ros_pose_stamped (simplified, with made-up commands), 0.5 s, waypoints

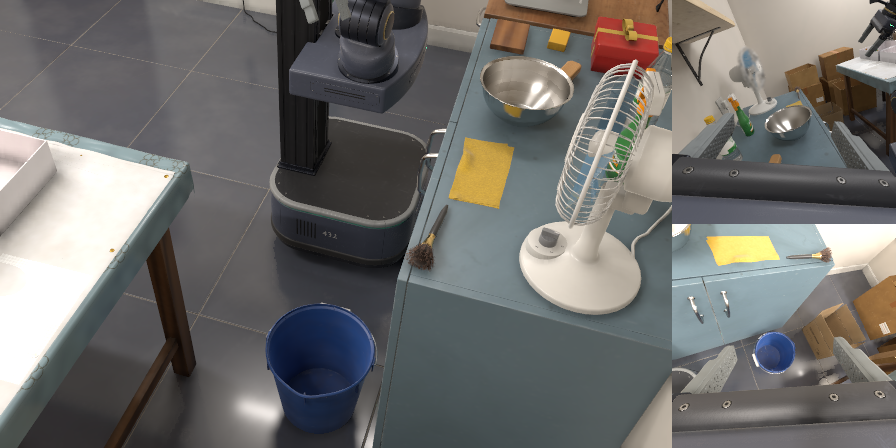R 50 -473 1051, 50 -46 -73, -30 -89 35, 110. L 448 39 1105, -7 -100 -7, -91 9 -39, 110. Camera 421 -1685 1754, -19 67 -72, 95 30 3
right_pose: {position: {x: 0.0502, y: -0.4734, z: 1.0510}, orientation: {x: 0.925, y: -0.093, z: 0.295, w: 0.221}}
right_gripper: {position: 0.1096}
left_pose: {position: {x: 0.4476, y: 0.0392, z: 1.1047}, orientation: {x: 0.380, y: -0.625, z: 0.556, w: 0.395}}
left_gripper: {position: 0.1100}

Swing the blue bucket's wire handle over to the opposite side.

right_pose: {position: {x: 0.0326, y: -0.5066, z: 0.8683}, orientation: {x: 0.914, y: -0.015, z: 0.342, w: 0.217}}
right_gripper: {position: 0.0518}
left_pose: {position: {x: 0.4474, y: 0.0380, z: 1.1046}, orientation: {x: 0.380, y: -0.625, z: 0.556, w: 0.395}}
